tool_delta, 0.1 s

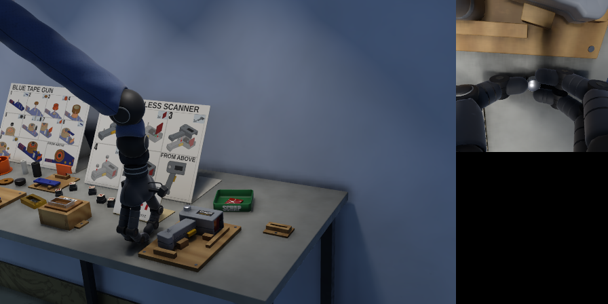R -259 693 1271, 0 100 -1, -48 0 -88, 8, tips 0 -17 158, 15 13 160, -15 13 160. Camera 1520, -2 34 94, 100 5 0

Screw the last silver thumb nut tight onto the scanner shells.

R500500467500500499492t500506497i500496498m500497499
